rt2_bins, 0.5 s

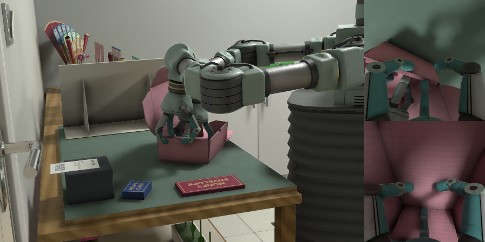R 520 102 27, 10 12 -99, -88 48 -3, 73, tips 0 -31 133, 28 17 133, -60 34 147. L 536 206 82, 16 -3 -99, 44 90 4, 41, tips 0 30 133, 26 -15 132, -21 -12 126. Base. Camera 90 1405 439, 32 -92 -23, -95 -32 -4

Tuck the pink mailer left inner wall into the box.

0 128 125 126 129 128 125 104 128 128 128 128 128 128 129 128 128 128 129 145 128 129 126 155 128 128 128 128 128 128 126 126 128 128 128 128
